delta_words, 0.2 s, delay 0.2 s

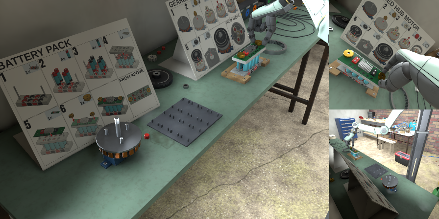R 361 542 1175, 0 100 1, -77 0 64, 12, tips 18 35 149, 21 79 150, 8 54 84, -14 50 75. Base. Camera 642, -1 60 80, 100 1 0

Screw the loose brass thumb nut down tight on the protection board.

R right 0 close 2t486503500i515498500m500500499r500500500 B500500500
